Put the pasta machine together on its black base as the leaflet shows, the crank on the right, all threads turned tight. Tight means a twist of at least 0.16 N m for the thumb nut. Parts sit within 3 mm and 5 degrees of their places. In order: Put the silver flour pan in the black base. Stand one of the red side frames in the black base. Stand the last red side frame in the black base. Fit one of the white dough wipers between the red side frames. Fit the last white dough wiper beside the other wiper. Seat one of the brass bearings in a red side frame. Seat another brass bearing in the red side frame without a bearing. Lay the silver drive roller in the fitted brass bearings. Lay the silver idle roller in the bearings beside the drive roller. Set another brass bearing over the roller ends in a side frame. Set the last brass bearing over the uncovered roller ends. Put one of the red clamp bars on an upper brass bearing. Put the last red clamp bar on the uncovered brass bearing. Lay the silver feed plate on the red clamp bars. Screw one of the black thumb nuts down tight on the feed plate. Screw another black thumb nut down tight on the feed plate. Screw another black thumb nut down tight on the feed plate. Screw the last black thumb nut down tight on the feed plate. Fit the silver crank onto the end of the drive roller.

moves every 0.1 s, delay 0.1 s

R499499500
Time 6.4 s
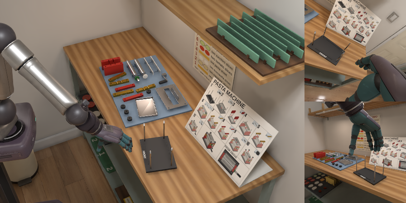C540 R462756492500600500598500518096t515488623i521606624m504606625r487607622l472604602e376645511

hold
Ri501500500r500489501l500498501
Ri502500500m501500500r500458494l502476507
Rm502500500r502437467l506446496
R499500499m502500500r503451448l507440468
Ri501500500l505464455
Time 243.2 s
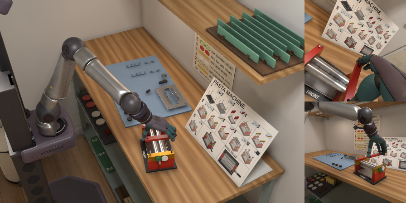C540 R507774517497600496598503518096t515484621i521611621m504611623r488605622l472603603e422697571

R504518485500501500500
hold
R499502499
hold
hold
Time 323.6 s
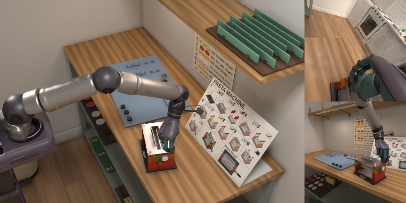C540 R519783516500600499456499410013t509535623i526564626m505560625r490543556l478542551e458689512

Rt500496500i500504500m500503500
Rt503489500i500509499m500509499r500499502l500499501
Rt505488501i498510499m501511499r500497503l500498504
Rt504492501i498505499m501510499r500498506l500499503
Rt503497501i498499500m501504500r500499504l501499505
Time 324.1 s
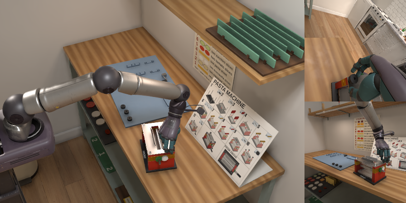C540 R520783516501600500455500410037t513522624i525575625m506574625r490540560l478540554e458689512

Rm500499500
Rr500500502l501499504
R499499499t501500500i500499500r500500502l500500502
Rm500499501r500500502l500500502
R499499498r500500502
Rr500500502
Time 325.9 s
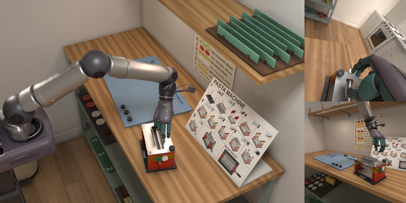C540 R511765529501600500496500400036t515521624i524573625m506572626r490540566l478539560e446666514

R456505569500440500500
R456508569500440500500
R456511568500440500500
R456514568501440500500
R456517567501441501500
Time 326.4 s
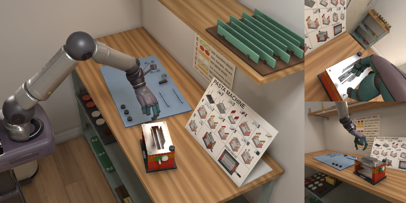C540 R495767555501600500567499426036t515521624i524573625m506572626r490540566l478539560e438657519

R457520566501441501500
R457523565500442500500
R458525565500443500500
R459529563501444500500
R462534560501447500500
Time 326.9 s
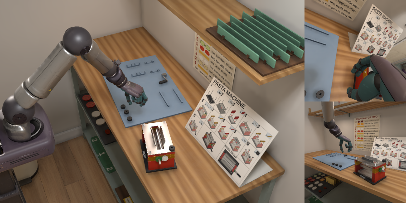C540 R476777586500600499600500510036t515521624i524573625m506572626r490540566l478539560e436658526

R469546548501456500500
R477555536501467500500
R487555520501481500500e530550514
R494546510501491500500e525544508
R499529502
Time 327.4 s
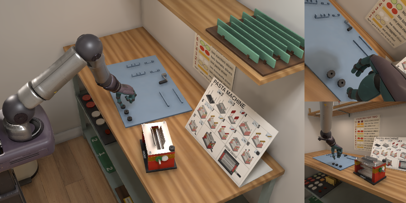C540 R465794602500600499582501558036t515521624i524573625m506572626r490540566l478539560e444670533

hold
hold
hold
hold
hold
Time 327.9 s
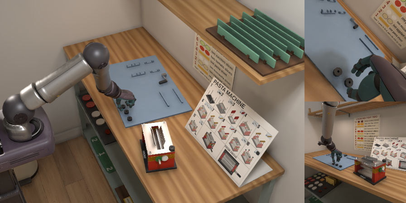C540 R464802603500600500580500560036t515521624i524573625m506572626r490540566l478539560e448678534

hold
R501500498
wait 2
R501507499
R501514499
R500520499
R500520499
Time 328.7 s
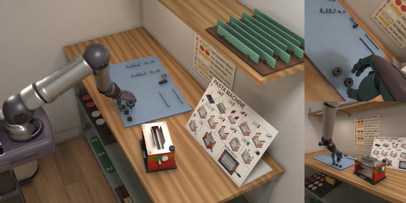C540 R465805603500600500580500559036t515521624i524573625m506572626r490540566l478539560e449681534

R499514498
hold
hold
hold
hold
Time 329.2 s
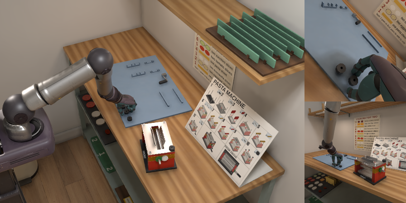C540 R465809603500600500580500559036t515521624i524573625m506572626r490540566l478539560e451685535

hold
R499499500
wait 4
Rt500512500i500489500m500487500
hold
Rt500511500i500489500m500494499
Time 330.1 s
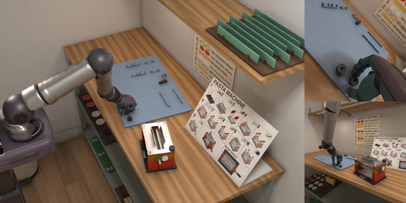C540 R465809603500600500580500560023t515527625i524567626m506565626r490540566l478539560e451685535

Rt500499500i500497500
Rt501506498i499498499m500495498l500500499
Rt502513496i499495498m500491497r500500497l501500497
hold
Rt501513496i499494498r500500497l501501497
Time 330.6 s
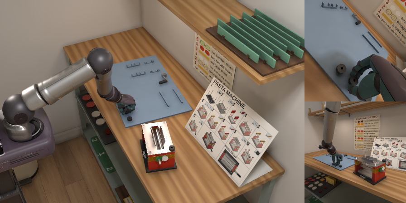C540 R465809603500600500580500560018t515529625i524563625m507562625r490540564l479539558e451685535

R499496499r500500497l501500498
R499490499l500500498
R499483499r500500497l500500498
R499478499
R499479499r500501497l500501498
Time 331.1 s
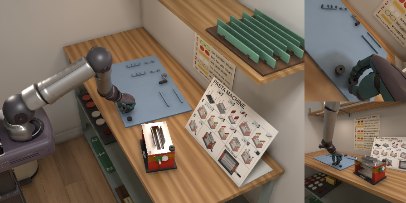C540 R465806603500600500580500560018t516530624i524562625m507562625r490540560l479540554e449681534

hold
R500493499
Rt500513497r500501498l500501498
hold
hold
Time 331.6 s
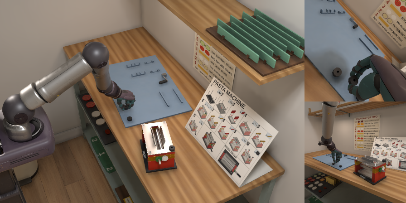C540 R465802603500600500580500559018t515529624i524562625m507562625r490541557l478541552e447677534

R502491493500492500500m499493498r499502499e502494487
R505482487500482500500
R511468477501468500500
R514459469501455500500
R517454463501445500500t500514496
